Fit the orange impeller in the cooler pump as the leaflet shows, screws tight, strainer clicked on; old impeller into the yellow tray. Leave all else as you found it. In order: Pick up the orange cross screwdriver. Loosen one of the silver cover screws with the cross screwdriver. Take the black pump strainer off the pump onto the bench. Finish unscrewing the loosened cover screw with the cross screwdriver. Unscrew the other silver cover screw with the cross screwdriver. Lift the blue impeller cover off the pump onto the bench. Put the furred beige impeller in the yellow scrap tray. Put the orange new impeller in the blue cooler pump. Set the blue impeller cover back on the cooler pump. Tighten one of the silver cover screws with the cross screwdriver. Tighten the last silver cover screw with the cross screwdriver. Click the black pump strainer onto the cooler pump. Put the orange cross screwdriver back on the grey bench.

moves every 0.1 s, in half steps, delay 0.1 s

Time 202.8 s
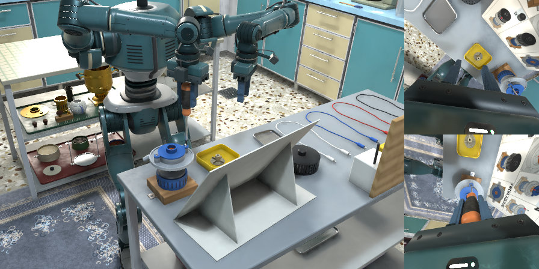C531 R491634513500600500591500458029e416573519 L537645550499600500462499408047e577593613

R496500501500382500500e494518489
R496498501500380500500
R496500501500380500500
R496500499500380500500
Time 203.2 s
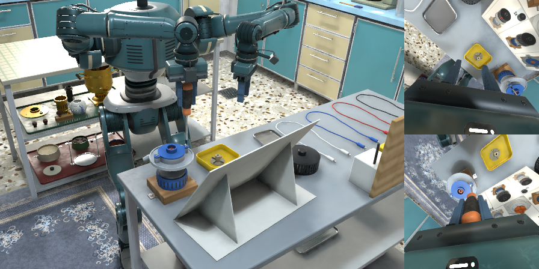C531 R490634513500600500591500542029e415578517 L537645550499600500462499408047e577593613

R497500497500380500500
R497500497500382500500
R497500497500382500500e499516493
R497500497500380500500
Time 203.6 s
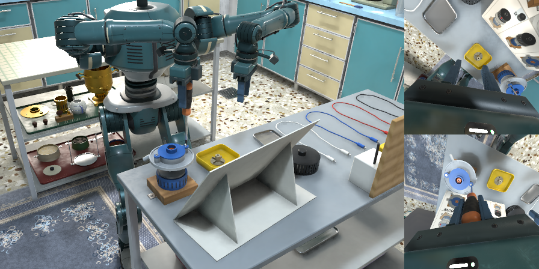C531 R490634513500600500517500599029e414584514 L537645550499600500462499408047e577593613

R500500497500380500500
R500500497500380500500
R500500497500380500500
R500500497499380501500
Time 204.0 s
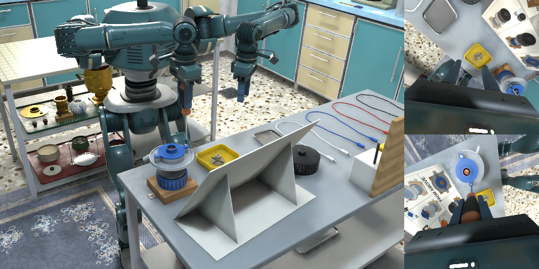C531 R490634512501600500444500583029e414587512 L537645550499600500462499408047e577593613

R501500496500380500500e506510497
R503500497501380501500
R503500497500382500500
R504500499500382500500
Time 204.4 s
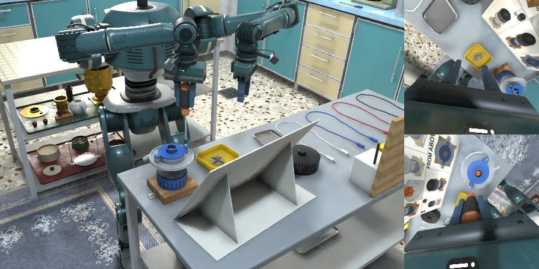C531 R490634511500600500400500500029e415591511 L537645550499600500462499408047e577593613

R504500499500380500500
R504500501500380500500
R504502501500388500500
R501508501499428501500
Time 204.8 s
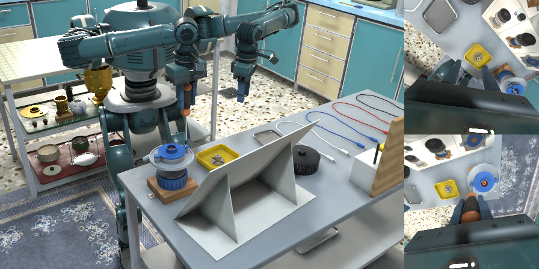C531 R491634511500600500434500425029e417594511 L537645550499600500462500408047e577593613

R500512500499480501500
R499510499500544500500e497496500
R496508499500592500500e493488501
R496508499500616500500e493488501
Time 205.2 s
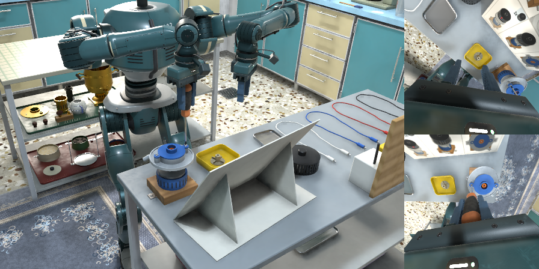C531 R491635511500600499420500440029e416593511 L537645550500600500462499408047e577593613

R497508500500622500500e493490501
R496508501500622500500e493490501
R496508501500622500500e493490501
R497510503501622499500e493490501
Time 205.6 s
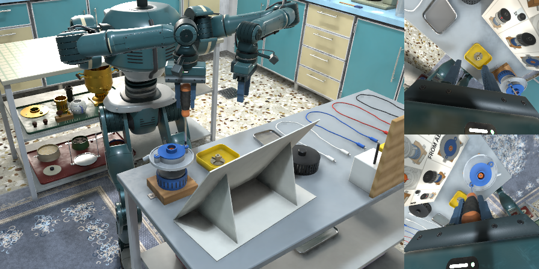C531 R490635512500600499401500511029e415591511 L537645550500600500462499408047e577593613

R497510503501622499500e494486503
R499510504501622499500
R499510504501622499500
R501510504501622499500
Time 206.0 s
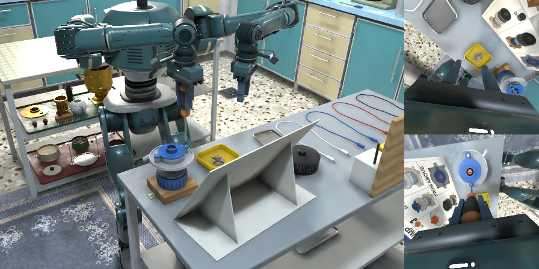C531 R489635512500600499453501589029e414587512 L537645550500600500462499408047e577593613

R501510504501622499500
R504510504501622499500
R504510504501622499500
R506510503501622499500
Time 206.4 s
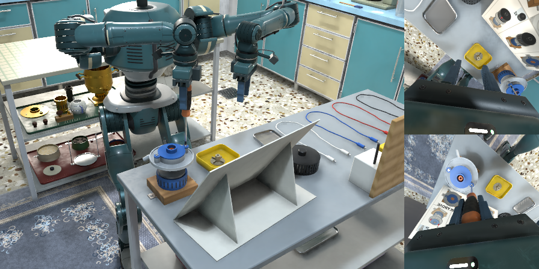C531 R489635513500600499527501596029e414585513 L537645550500600500462499408047e577593613

R506510503501622499500e501480510
R504510501501622499500e501478510
R506510500501622499500e501480510
R506508500501622499500
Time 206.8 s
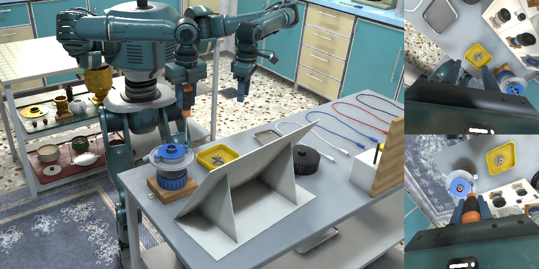C531 R490635513500600499595501531029e415579516 L537645550500600500462499408047e577593613

R506508500500622497500
R504508499500622497500
R506508497501614499500
R504508499501574499500
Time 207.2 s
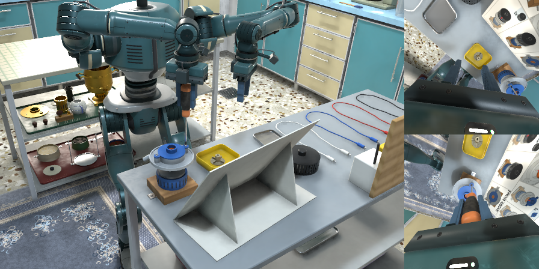C531 R491635513500600499591500458029e416576518 L537645550500600500462499408047e577593613

R503508500500530500500
hold
R501508499501502499500
hold
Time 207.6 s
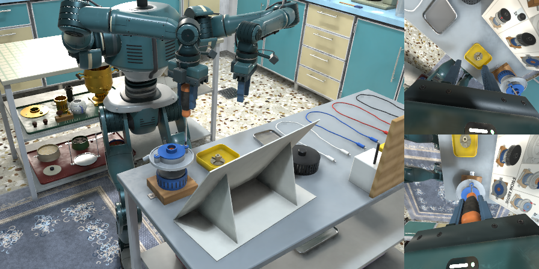C531 R491635513499600499579500439029e417574519 L537645550500600500462499408047e577593613

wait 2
R500500500
R500494500500494497500
R500492500501454499500
R500494503501410499500
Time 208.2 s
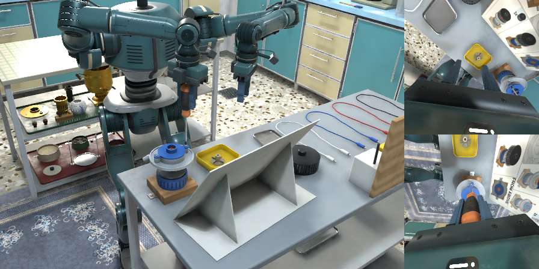C531 R491635513499600499580500440029e416574519 L537645550499600500462500408047e577593613

R497500503500386500500
R496500501500380500500e494518489
R496500501500380500500
R496500501500380500500
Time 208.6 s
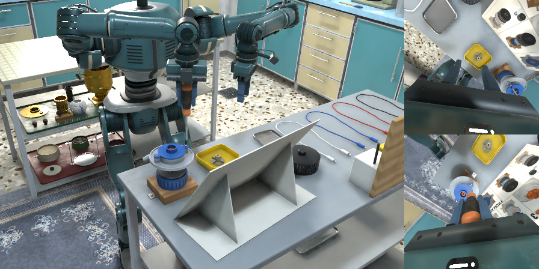C531 R491634513500600500598500521029e415579516 L537645550499600500462499408047e577593613

R496500499500380500500
R497500497500382500500
R497500497500382500500
R496500499500380500500e501516493
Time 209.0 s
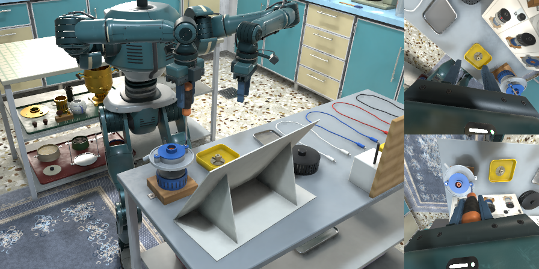C531 R490634513500600500557500582029e414583514 L537645550499600500462499408047e577593613

R497500497500380500500
R499500496500380500500
R500500497500380500500
R501500496500380500500
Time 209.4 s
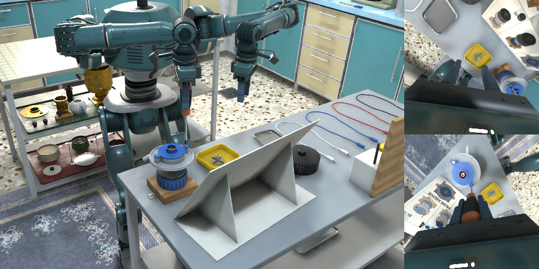C531 R489634512501600500463500593029e414588512 L537645550499600500462500408047e577593613

R501500496500380500500
R503500497499380501500e504508499
R501500499499380501500
R504500499500382500500
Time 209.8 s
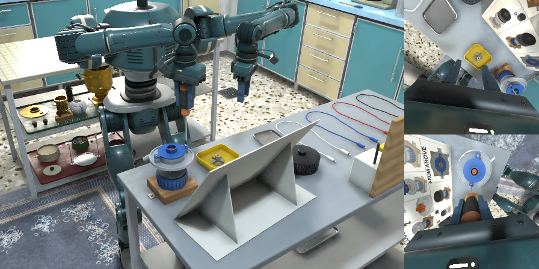C531 R490635512500600500409501542029e415590511 L537645550499600500462500408047e577593613

R504500499501382501500
R503500500501380501500
R504498501500380500500
R503502500500388500500
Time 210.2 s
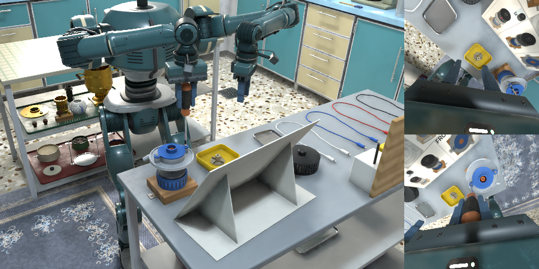C531 R490634511500600500409500458029e416593511 L537645550499600500462499408047e577593613

R503506500500428500500
R500514500500480500500
R499510501500544500500
R497508500500592500500e493488501
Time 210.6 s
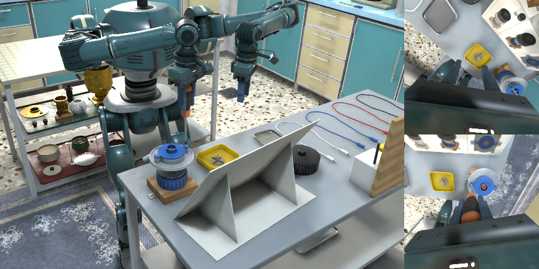C531 R491635511500600500442500418029e417596510 L537645550499600500462499408047e577593613

R497508500500616500500
R497508500500622500500
R496508501500622500500
R496508501501622499500
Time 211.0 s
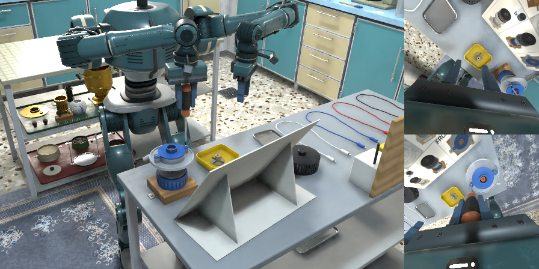C531 R490635511500600499401500490029e415592511 L537645550500600500462499408047e577593613

R496508501501622499500
R497508503501622499500
R499508504501622499500
R500508506501622499500e499484504
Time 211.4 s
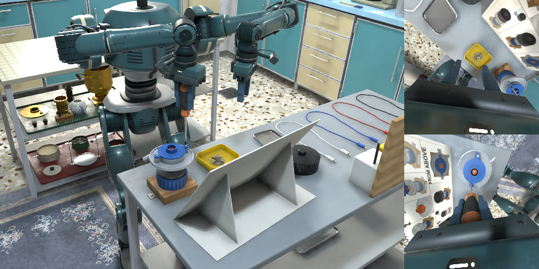C531 R489635512500600499421501561029e414590511 L537645550500600500462499408047e577593613

R501508504501622499500e497482506
R501508504501622499500e500482506
R503508503501622499500e500484506
R504508504501622499500e500484506
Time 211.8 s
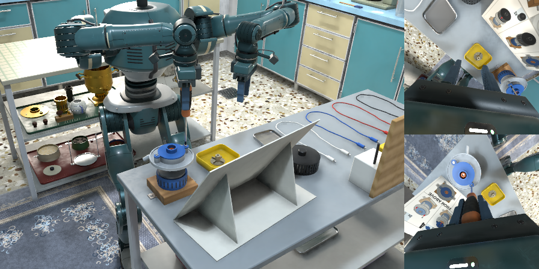C531 R489635513500600499496501600029e414586513 L537645550500600500462499408047e577593613

R504508504501622499500e501484507
R506508503501622499500e501484507
R504508501501622499500e501484507
R506508500501622499500e503482508
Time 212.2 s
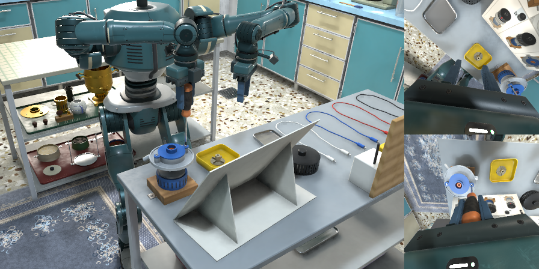C531 R490635513500600499580501559029e415581515 L537645550500600500462499408047e577593613

R506508500500622497500
R506508500500622497500
R506508497500622497500
R506508497501614499500
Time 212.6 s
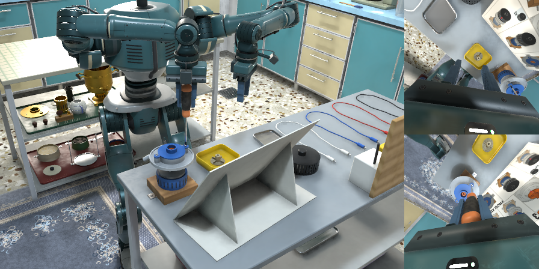C531 R491636513500600499599500488029e415578517 L537645550500600500462499408047e577593613

R503508497501574499500
hold
hold
hold
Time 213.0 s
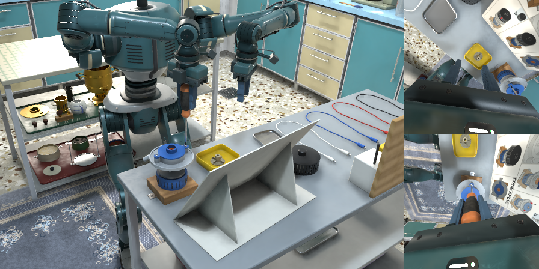C531 R491636513500600500579500439029e416575518 L537645550500600500462499408047e577593613

hold
R503500500
R503494500500494500500
R501492501500454500500
R497494503500408497500
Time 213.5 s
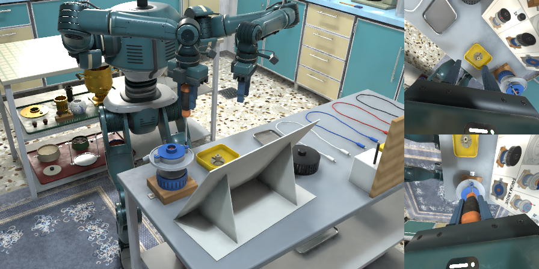C531 R491635513499600500582500443029e416575518 L537645550499600500462500408047e577593613

R494500503501386499500
R496500501500382500500
R497500500500380500500e497516492
R497500500500380500500
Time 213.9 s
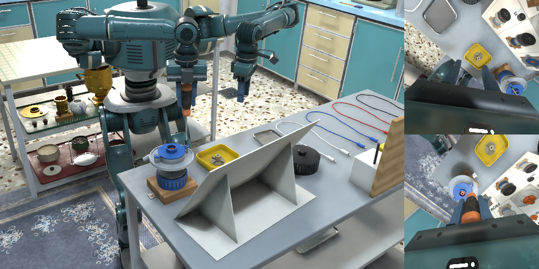C531 R490635513500600500598500521029e415580516 L537645550499600500462499408047e577593613

R496500501500380500500
R496500499499382501500
R497500497500382500500
R497500497500380500500
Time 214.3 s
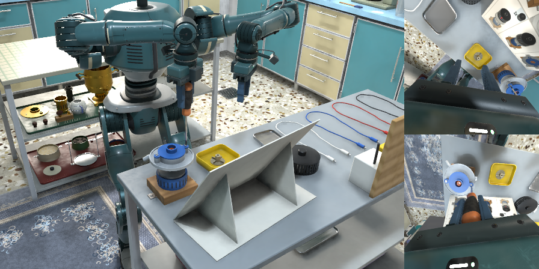C531 R490635513500600499547501588029e414584514 L537645550499600500462499408047e577593613

R497500497500380500500
R499500496500380500500e501512496
R499500496501380501500
R500500497500380500500
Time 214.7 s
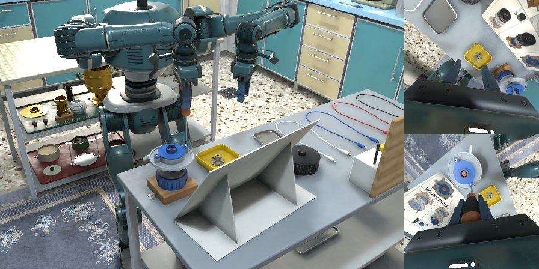C531 R489635512500600500463500593029e414588512 L537645550499600500462499408047e577593613

R503500497500380500500
R501500496500380500500
R503500497500382500500
R503500497500382500500
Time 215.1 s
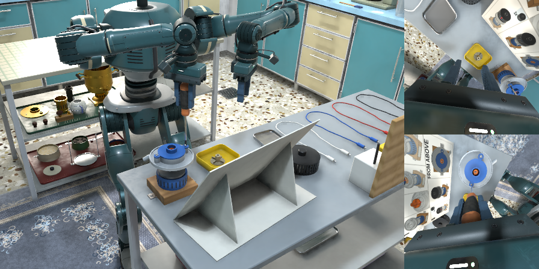C531 R490635512501600500402501521029e415592511 L537645550499600500462499408047e577593613

R504500499499380501500
R503500500499380501500e506506500
R504500501501380501500
R504500501501388501500
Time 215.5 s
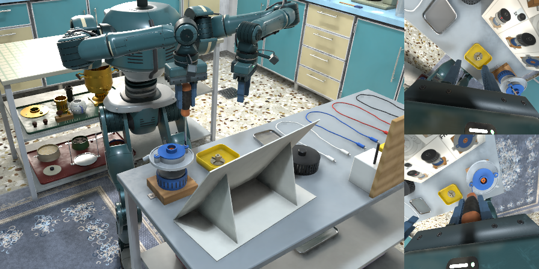C531 R490635511500600499414500448029e416594511 L537645550499600500462500408047e577593613

R503506500500428500500
R500512500500480500500
R497510500500544500500
R497508500500592500500
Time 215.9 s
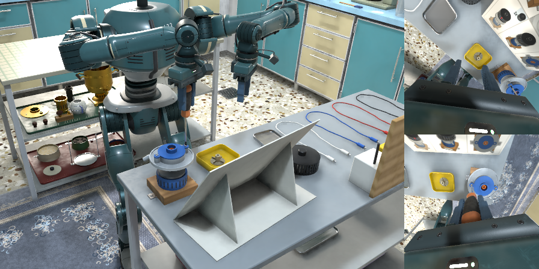C531 R491635511500600499433500426029e417596510 L537645550500600500462499408047e577593613

R496508499500616500500
R497508500500622500500
R496508501500622500500e493486501
R496508501500622500500e492482503
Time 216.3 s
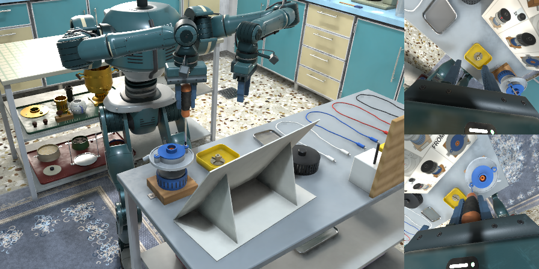C531 R490635511500600499401500490029e416594511 L537645550500600500462499408047e577593613

R497508503501622499500
R497508503501622499500
R499508504501622499500
R500508506501622499500
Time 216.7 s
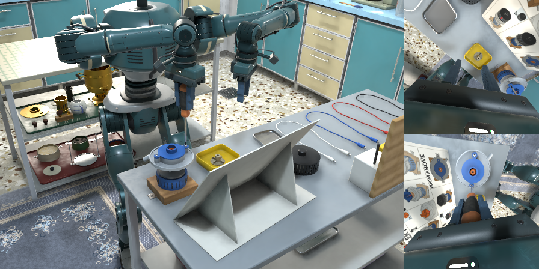C531 R489636512500600499428501569029e414591511 L537645550500600500462500408047e577593613

R501508504503622500500
R501508504503622500500
R503508506501622499500
R503508506500620500500
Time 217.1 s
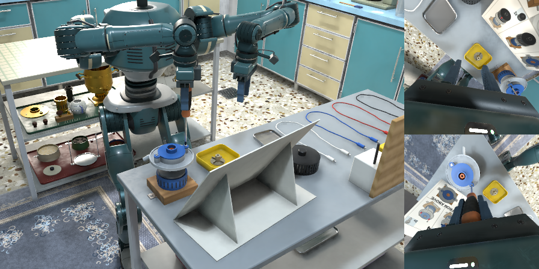C531 R489636513500600499507501600029e414588512 L537645550500600500462499408047e577593613

R504508504501620499500e501480507
R504508501501622499500e500478508
R504508501501622499500e501478510
R506508500501622499500e503482508
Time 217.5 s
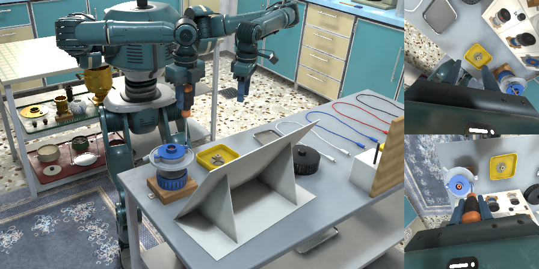C531 R490636513500600499586501551029e415582514 L537645550500600500462499408047e577593613

R506508500501622499500
R506508500500622500500
R504508499499622499500
R504508499499614499500
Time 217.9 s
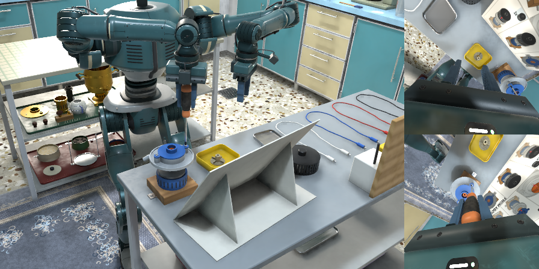C531 R491636513499600499597500477029e415579516 L537645550500600500462499408047e577593613

R503508497501574499500
R503508497501530499500
hold
hold
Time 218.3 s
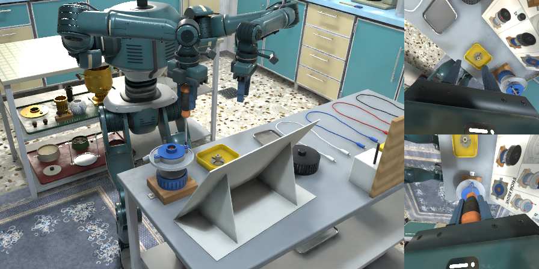C531 R491636513500600500579500439029e416577517 L537645550500600500462499408047e577593613

hold
R501500501
R501494501500494500500
R501492501500452500500
R499496501501408499500
R496500501501386499500
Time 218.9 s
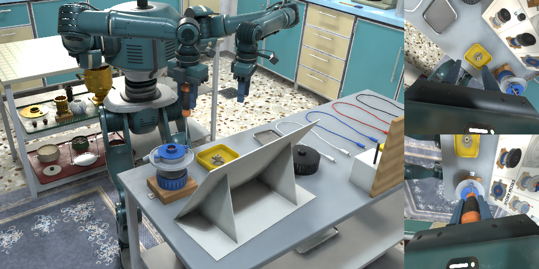C531 R491635513500600499587500450029e416577517 L537645550499600500462500408047e577593613

R496500501500382500500
R496500501500382500500
R496500501500380500500e496516493
R496500499500380500500
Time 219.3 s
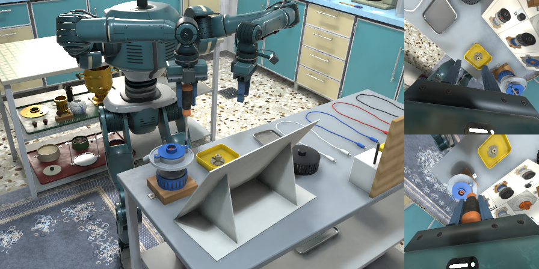C531 R490635513500600500595500531029e415582514 L537645550499600500462499408047e577593613

R496500499500380500500
R497500497500380500500
R497500497500380500500
R497500497500382500500
